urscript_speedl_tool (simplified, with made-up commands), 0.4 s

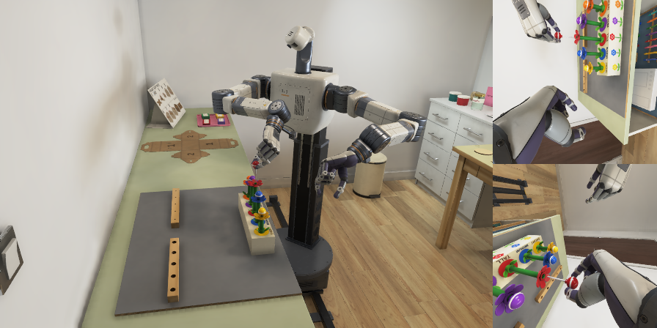R 42 524 1172, -67 70 -25, 35 0 -94, 12, tips 16 27 124, 15 63 126, 7 45 63, -10 42 56, -22 41 52. L 252 530 975, -27 70 -66, 93 1 -38, 23, tips 15 -21 124, 15 -73 125, 7 -44 74, -10 -40 66, -21 -39 59. Base. Camera 806, 0 41 91, 100 -1 0

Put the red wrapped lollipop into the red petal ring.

right: speedl(in_tool([0.009, -0.004, 0.005, 0.03, 0.01, -0.03]), a=5)
right: rq_move(255)
right: set_thumb([0.000, 0.000, 0.000])
right: set_index([0.000, 0.000, 0.000])
right: set_middle([0.000, 0.000, 0.000])
right: set_ring([0.000, 0.000, 0.000])
right: set_little([0.000, 0.000, 0.000])
left: speedl(in_tool([0.000, 0.000, 0.000, 0.00, 0.00, 0.00]), a=5)
left: rq_move(194)
left: set_thumb([0.000, 0.000, 0.000])
left: set_index([0.000, 0.000, 0.000])
left: set_middle([0.000, 0.000, 0.000])
left: set_ring([0.000, 0.000, 0.000])
left: set_little([0.000, 0.000, 0.000])
set_base([0.000, 0.000, 0.000])
